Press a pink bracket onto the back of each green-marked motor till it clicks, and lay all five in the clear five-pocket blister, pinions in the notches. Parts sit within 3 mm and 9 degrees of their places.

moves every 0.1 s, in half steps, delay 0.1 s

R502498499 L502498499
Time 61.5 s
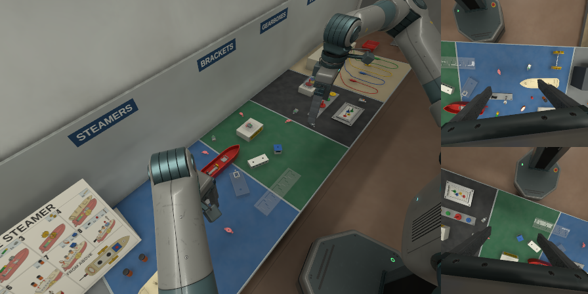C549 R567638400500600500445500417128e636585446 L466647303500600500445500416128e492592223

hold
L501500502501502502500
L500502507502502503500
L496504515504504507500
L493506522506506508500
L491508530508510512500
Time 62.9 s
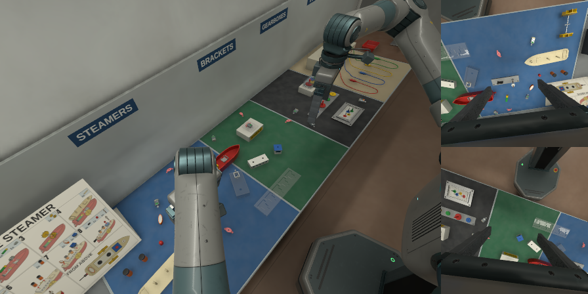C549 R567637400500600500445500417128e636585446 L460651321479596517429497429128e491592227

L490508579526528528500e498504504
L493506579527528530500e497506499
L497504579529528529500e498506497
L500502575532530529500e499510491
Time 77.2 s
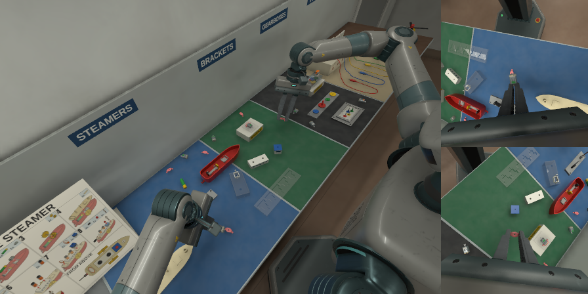C549 R541669422478595478404483521023e640608447 L473674316522595521474527407004e439616219

R409460339449548514500e449498506 L592490654500404432500
R409462342449546511500e441500506 L592490648496410431500
R414470349449542509500e435504506 L584490634493420434500
R418480362452538509500e429506503 L577490619491432441500
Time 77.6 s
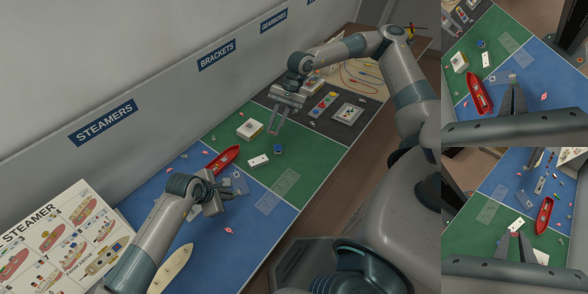C549 R526662396463585463415486550023e632607447 L487672341538584538535525410004e435615235

R428496383459530507500 L567492598493448451500
R439510405467524504500 L557496579494460460500
R455518435 L544498558497474475500
R469520458487508501500 L533500541
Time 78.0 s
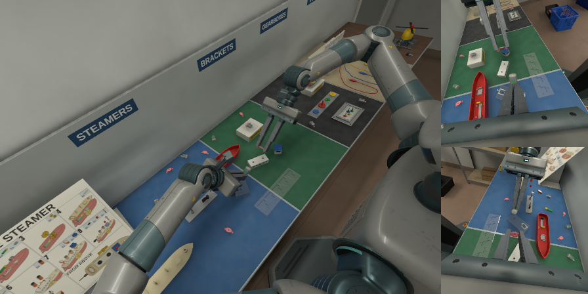C549 R514661377453574452426497567023e622607448 L498671359548574548567505426004e433617248

R483512477 L521498521500494494500
hold
L506498503
hold
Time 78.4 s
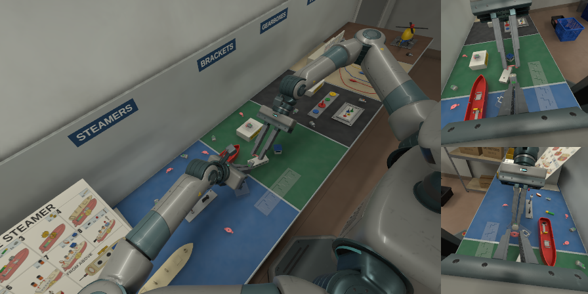C549 R510663372451571449429500570023e617609448 L502671364549571550572500430004e432617254

hold
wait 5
R496502496500500503500
R493506493499498504500
R490510490
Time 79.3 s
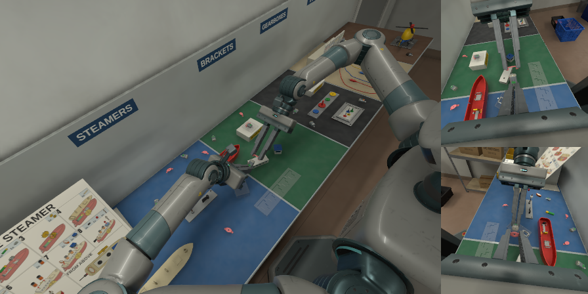C549 R510664371451571449429500570023e616609448 L503671364549571551572500430004e432617254

R492510492
R494508492
R496504493
R497500494
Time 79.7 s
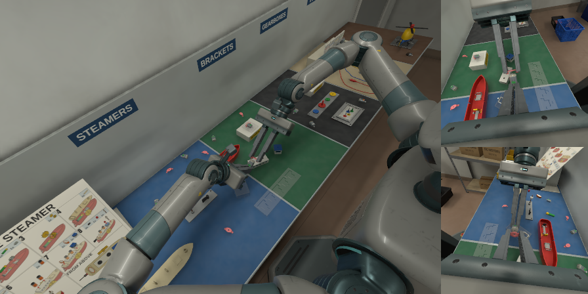C549 R508665370450570448428500569023e615611448 L502671364549571550572500430004e432617254

R496496493
R496494493
R494496492501500501500
R496496493
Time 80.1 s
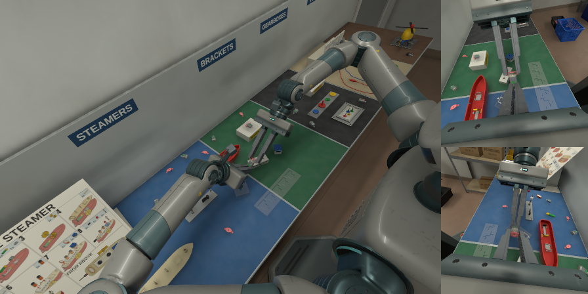C549 R507665369450570449428500569023e613610448 L503671364549571550572500430004e432617254

R496496493
R497494492
R496494493
R497494494
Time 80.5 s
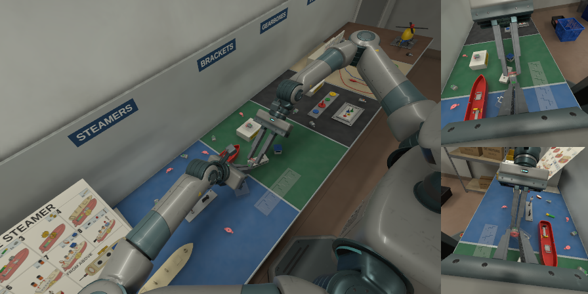C549 R506665369450570449428499569023e612610448 L502671364549571550572500430004e432617254

R497496494
R500498497
R501500499
R503502500
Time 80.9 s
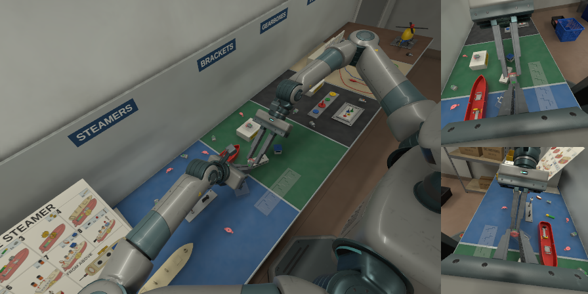C549 R506664368450570449428499569023e611609448 L502671364549571551572500430004e432617254

R501504499
R499508496 L506492503
R494512492 L508488506
R490518487e477500497 L513480510
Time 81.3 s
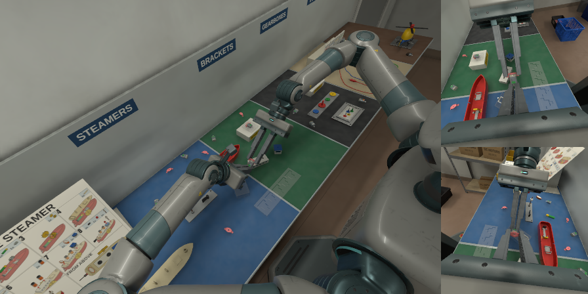C549 R506665368450570449428499569023e612610448 L502671364549571550572500430004e432617254

R486522483 L518474516
R484526479 L521468518
R482528476 L525464523507502496500
R480530475 L528464523
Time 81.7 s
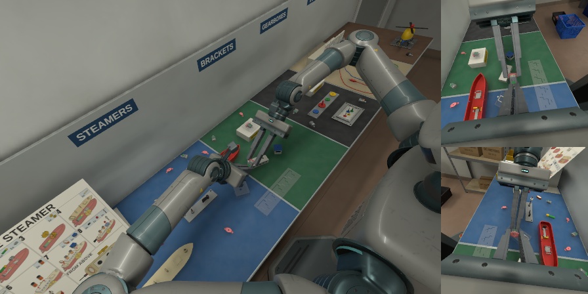C549 R506665368450570449428499569023e611609448 L502671364547574548572499431004e432615256

R482530476 L528464523
R501498499 L501498499500500500500
hold
hold
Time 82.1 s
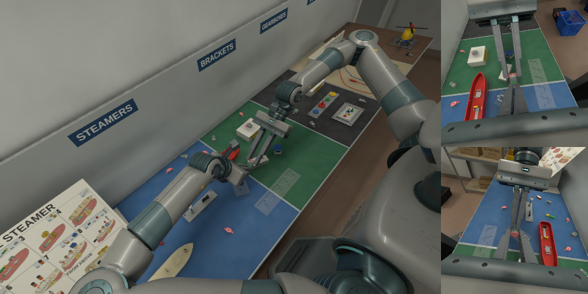C549 R506665368450570449428499569023e611609448 L502671364545576546572499431004e433613258

hold
hold
R501498499494500503500
R501500499487500507500
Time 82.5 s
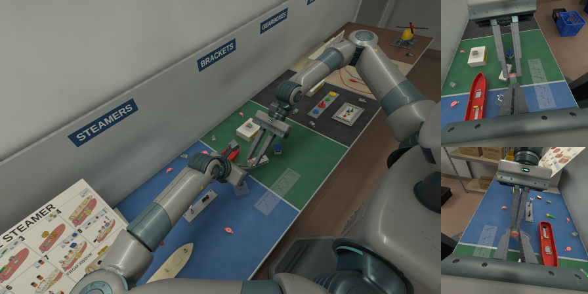C549 R505665368450570449428499569023e611609448 L502671364546576546572499431004e432614257

L501500499
L501502499
R501498499496500501500 L500500497
hold
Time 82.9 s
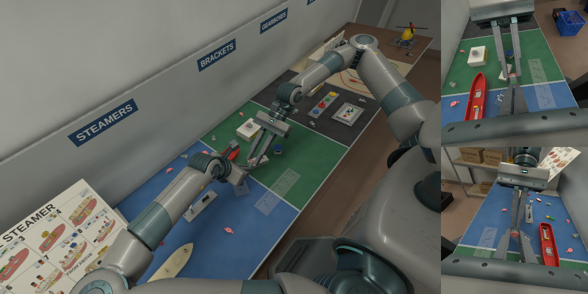C549 R506666368448565445428501569023e613613448 L502671364545576546572499431004e432614257

hold
hold
hold
R503496500500500500513
hold
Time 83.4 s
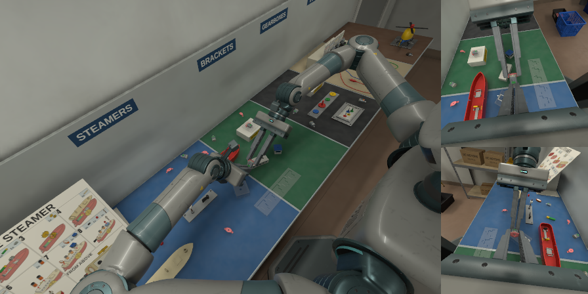C549 R505666368448565444428501569023e613614449 L502671364546576546572499431004e432614257

R501498499
hold
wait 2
R511490511501500501500
R518482527506498500500 L504498499
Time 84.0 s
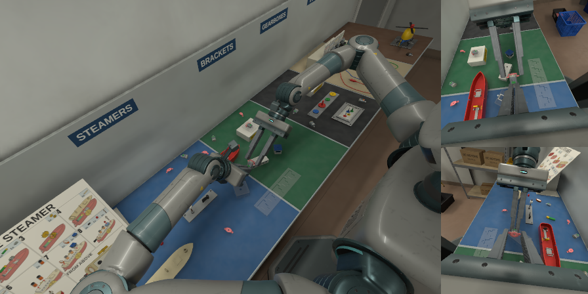C549 R505666368448565444428502569036e613614449 L502672364546576546572499431004e432614257

R511476557523490503500 L513496496494494500500
R492478582542480503477 L524492493486484497500
R456490603564466501500e443446486 L542488486470466496500
R422502615579456500500e395436475 L557484480455450494500
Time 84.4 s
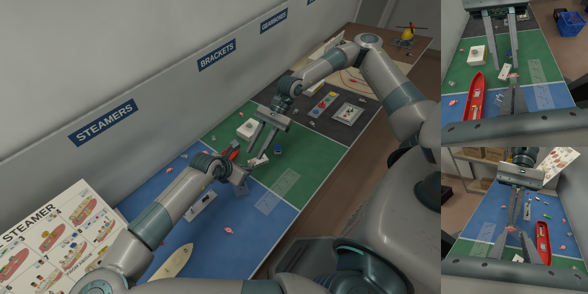C549 R507663375450569449425494566028e616612449 L503671363545577546574497433004e433613258

R401510613585448497500e364432463 L569482476448438496500
R395512608583446493500e354438453 L576482474445430496500
R397514601579448489500e354446445 L579484472445424499500
R403512592572450487500e361456441 L583488470446418503500
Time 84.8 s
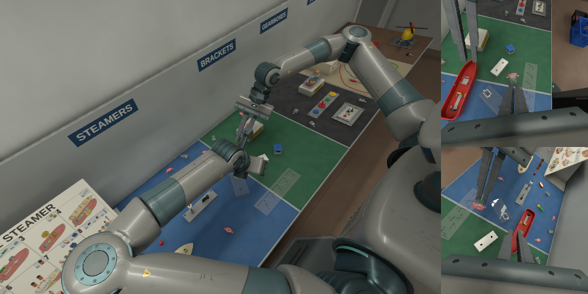C549 R493664393461587471411472536013e599602444 L513669360535587536590480461004e437597271

R408510586568452486500 L586492467448414504500
R418508579559456483500 L585512469449406509500e618366634
R427508571552460484500 L576540469451398513500e639380644
R441506557542468486500 L558564473456398518500e642408644
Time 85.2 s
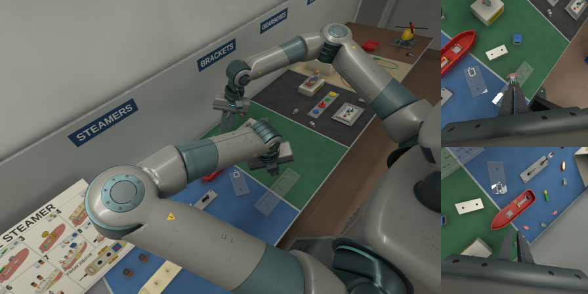C549 R478666408473596496404473500013e578596435 L526668356519596522597478512004e450577291

R456502541530478490500 L537578480463406520500e626450634
R473502527518486493500 L520584486473426518500
R484500513 L508588492484450513500
L503580494493474507500
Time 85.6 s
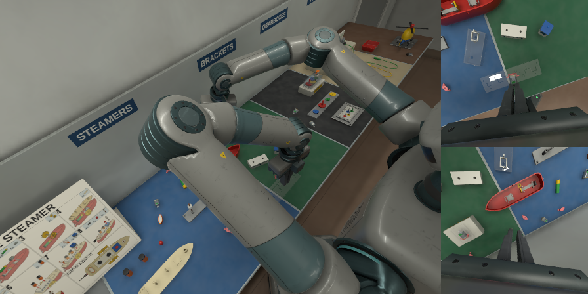C549 R470667415480597510404482481013e566594428 L534679352502600505578495562004e472565313

L501564496497488503500
L500540497
L500520497
hold
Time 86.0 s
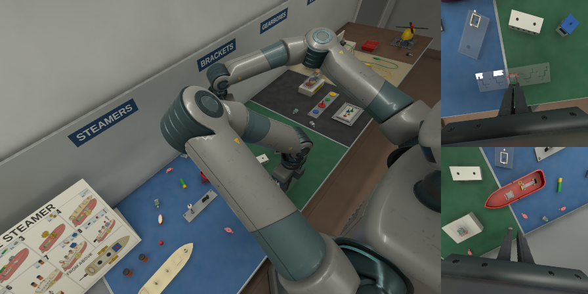C549 R469667416480597512404483479013e565595427 L534691352499600501570500571004e476569322

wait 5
L500498497
hold
hold
hold
hold
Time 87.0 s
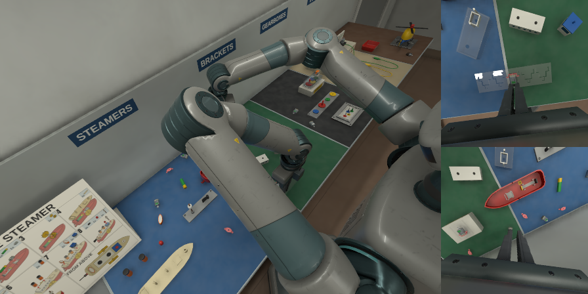C549 R469667416480597512404483479013e565594427 L534692351499600501570500571004e476570323

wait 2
L501506499496500496500
L501514499493500490500
L503520497492500489500
L501522499492500489500
L503518497
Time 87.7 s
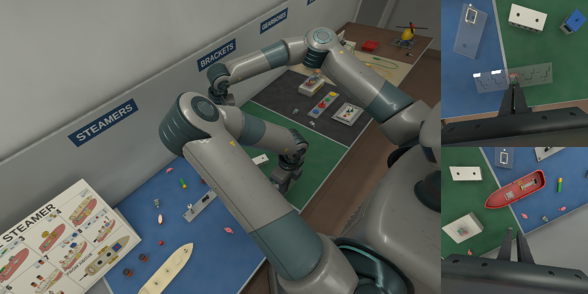C549 R469667416480597512404483479013e565594427 L534693352502600498570500571004e473573323

L503514497
L501508499
L501504499500500500512
hold
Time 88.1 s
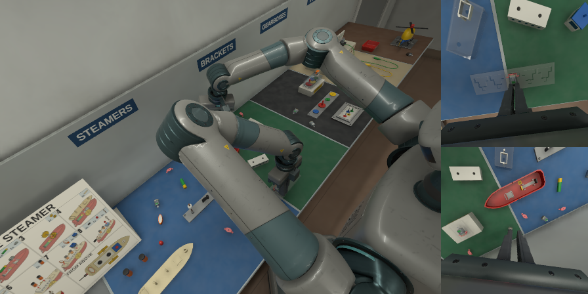C549 R469667416480597512404483479013e565594427 L534696351505600495570499571004e471577324

hold
hold
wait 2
R499500504 L500480497
R497504514 L499458496
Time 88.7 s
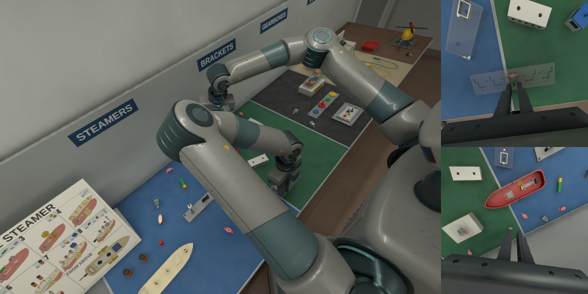C549 R469667416480597512404483479013e565594427 L534697351506600495570500571016e471577324

R493514530 L489424492501512501500
R489524545 L475400483503528500527e470452422
R486538559 L441394460506552500500e445462386
R485550566501500501500 L407406438506572500500
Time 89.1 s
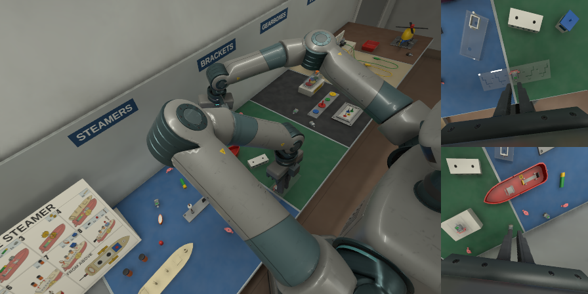C549 R468670421480597512404483479013e565596427 L532685350505600496576499565031e469572317

R485560561 L374438417507586501500
R487564547 L354466403506592503500
R493560530 L346488397506596503500e391566304
R497552514 L344498396504596504500e409576296
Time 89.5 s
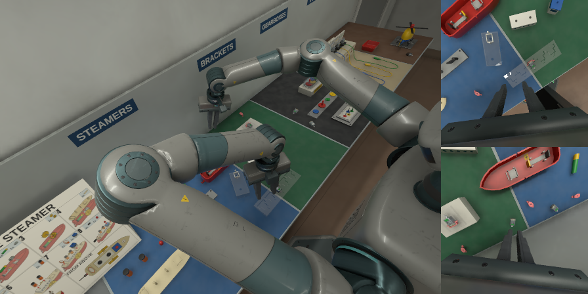C549 R465679431480597512404483479013e564604429 L512675338503600498597497524043e454572292

R500536506 L353510401501592504500e426582305
R501526501 L367522410503584506500e449584325
L395542429501568504500
R503506500 L425556451501552504500
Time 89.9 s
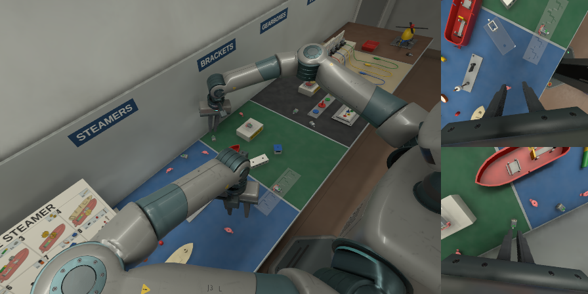C549 R465686432480597512404482479013e563608429 L489676322501600500597499475043e441584259

L458558472499532504500
L480550486
L496530496
hold
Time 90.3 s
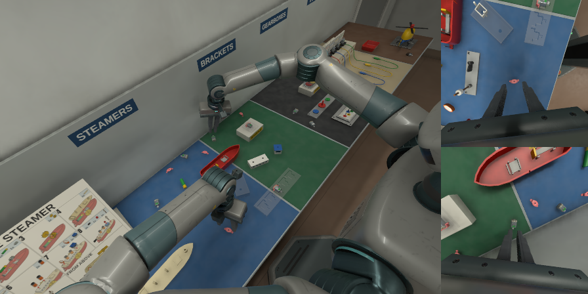C549 R465686432480597512404482479013e563609429 L481685318500600500590500457043e437594249

L503504500
hold
hold
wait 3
R504498501 L501498501
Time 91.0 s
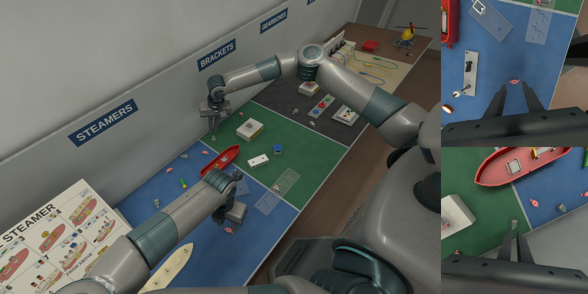C549 R465686432480597512404482479013e563609429 L481687317500600500590500457043e437595249

hold
hold
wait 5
R497504508500500497500 L503506500500502500500
R494512517 L504518501501504499500
